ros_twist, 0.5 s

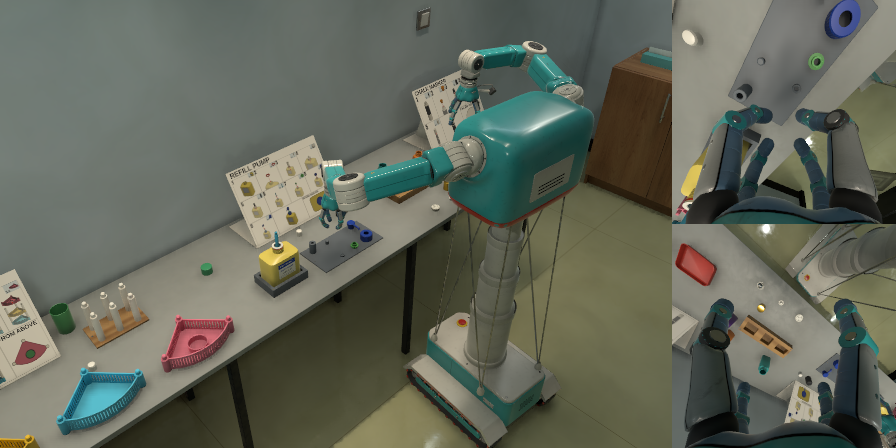R 360 -133 382, 0 1 -100, 0 100 1, 126, tips 0 -73 123, 72 0 123, 0 72 123, -72 0 123. L 384 466 157, 0 1 -100, -9 -100 -1, 38, tips 0 26 123, 26 0 123, 0 -26 123, -26 0 123. Base. Camera -982 1430 1396, 65 -47 -60, -60 -80 -3

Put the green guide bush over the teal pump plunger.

right_twist: {linear: {x: 0.000, y: 0.000, z: 0.000}, angular: {x: 0.00, y: 0.00, z: 0.00}}
right_gripper: {position: 0.126}
right_thumb: {thumb_x: 0.000, thumb_y: 0.000, thumb_z: 0.000}
right_index: {index_x: 0.000, index_y: 0.000, index_z: 0.000}
right_middle: {middle_x: 0.000, middle_y: 0.000, middle_z: 0.000}
right_ring: {ring_x: 0.000, ring_y: 0.000, ring_z: 0.000}
left_twist: {linear: {x: -0.012, y: -0.149, z: -0.161}, angular: {x: 0.01, y: 0.01, z: -0.27}}
left_gripper: {position: 0.043}
left_thumb: {thumb_x: 0.000, thumb_y: 0.003, thumb_z: 0.000}
left_index: {index_x: 0.004, index_y: 0.000, index_z: 0.000}
left_middle: {middle_x: 0.000, middle_y: -0.004, middle_z: 0.000}
left_ring: {ring_x: -0.004, ring_y: 0.000, ring_z: 0.000}
cmd_vel: {linear: {x: 0.000, y: 0.000}, angular: {z: 0.000}}
